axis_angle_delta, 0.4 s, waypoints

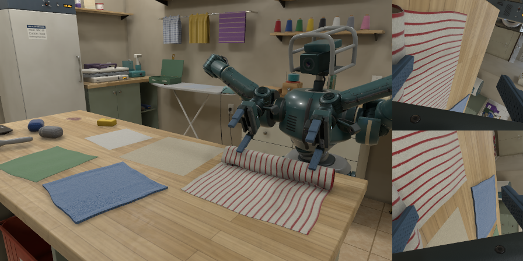R 511 -119 114, 86 -2 -51, 51 -1 86, 108. L 513 117 114, 85 1 -52, 52 -1 85, 108. Base. Camera 1305 295 398, -78 -56 -28, -59 81 0

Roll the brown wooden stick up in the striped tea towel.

right position: 6.6 -0.2 -1.5; rotation: -0.02 -1.00 0.01 9.2; gripper: 11.0
left position: 6.6 0.2 -1.5; rotation: 0.03 -1.00 0.02 9.4; gripper: 11.0
base: 0.0 0.0 0.0
